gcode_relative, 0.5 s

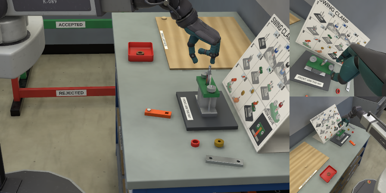R 695 -109 1063, 1 2 -100, 100 0 1, 18, tips 15 21 122, 15 72 123, 6 36 87, -9 31 78, -18 32 70. Camera 589 -1377 1661, -5 86 -50, 100 7 3

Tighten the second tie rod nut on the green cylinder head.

G91 G1 X26.2 Y-12.6 Z-41.1 A2.1 B-0.7 C30.7 S18.8
